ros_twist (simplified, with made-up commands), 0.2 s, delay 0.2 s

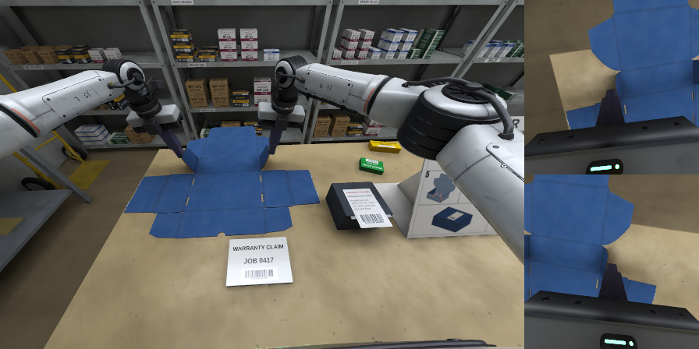R 640 -67 70, 14 13 -98, 2 -99 -12, 0. L 640 249 70, 14 -12 -98, -2 -99 12, 0. Base. Camera 151 -5 450, 70 -4 -72, -6 -100 0

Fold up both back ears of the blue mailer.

right_twist: {linear: {x: -0.003, y: 0.116, z: -0.045}, angular: {x: 0.32, y: -0.01, z: 0.04}}
right_gripper: {position: 0.000}
left_twist: {linear: {x: 0.001, y: -0.120, z: -0.045}, angular: {x: -0.32, y: 0.03, z: -0.03}}
left_gripper: {position: 0.000}
cmd_vel: {linear: {x: 0.000, y: 0.000}, angular: {z: 0.00}}
